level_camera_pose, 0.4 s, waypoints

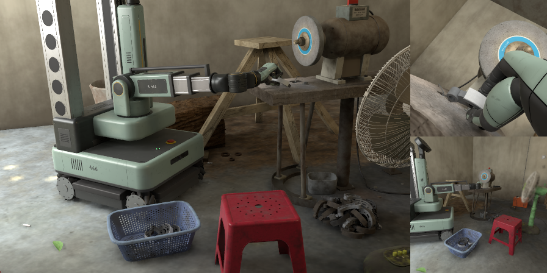R 290 378 1854, 69 57 45, 45 -82 36, 3, tips 17 34 124, 16 58 125, 7 45 63, -10 44 56. Camera 927, -1 31 95, 100 4 0
R572595713569557545545418536003t500500500i500500500m500500500r500500500

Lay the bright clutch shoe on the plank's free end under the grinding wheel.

R573595713568558545545418537014t498491500i499508500m500498505r500497507
